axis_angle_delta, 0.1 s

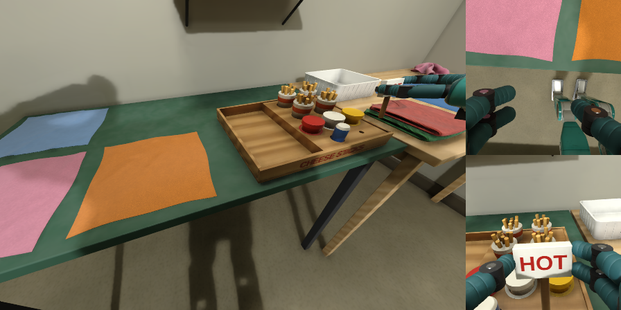R 408 -483 157, 97 1 -24, 1 -100 -1, 52, tips 0 -35 145, 12 34 146, -12 34 146. L 361 241 162, 0 0 -100, 1 -100 0, 54, tips 0 36 146, 12 -35 146, -12 -35 147. Base. Head -20 40. Camera 188 -29 272, 72 -26 -64, -34 -94 0

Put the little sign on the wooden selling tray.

right position: 0.2 -0.2 -0.7; rotation: -0.03 -1.00 -0.08 6.3; gripper: 3.7; thumb: 0.0 0.7 -0.1; index: 0.0 -0.5 -0.1; middle: 0.0 -0.4 -0.1
left position: 0.0 0.0 0.1; rotation: -0.05 -1.00 -0.05 0.1; gripper: 5.4; thumb: 0.0 0.0 0.0; middle: 0.0 -0.1 0.0
base: 0.0 0.0 0.0
